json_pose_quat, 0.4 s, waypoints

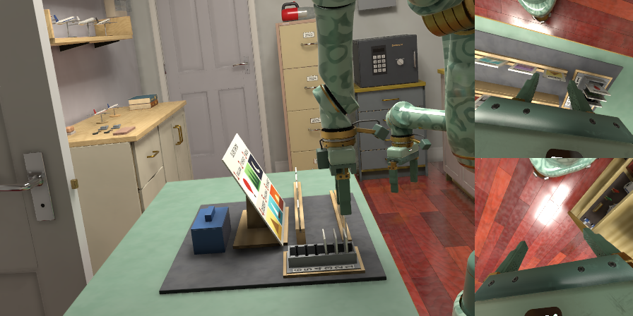R 384 -148 769, 0 0 -100, 0 100 0, 110. L 177 467 923, 0 0 -100, -64 77 0, 57. Base. Camera -423 1314 1271, 71 -67 -22, -70 -70 -11
{"right": {"position": [0.384, -0.148, 0.769], "rotation": [0.000, 0.000, -1.000, 0.000], "gripper": 0.110}, "left": {"position": [0.177, 0.467, 0.923], "rotation": [0.002, 0.342, -0.940, 0.000], "gripper": 0.057}, "base": [0.000, 0.000, 0.000]}

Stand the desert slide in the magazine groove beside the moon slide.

{"right": {"position": [0.383, -0.148, 0.769]}, "left": {"position": [0.178, 0.468, 0.892], "rotation": [-0.002, 0.342, -0.940, -0.002]}}
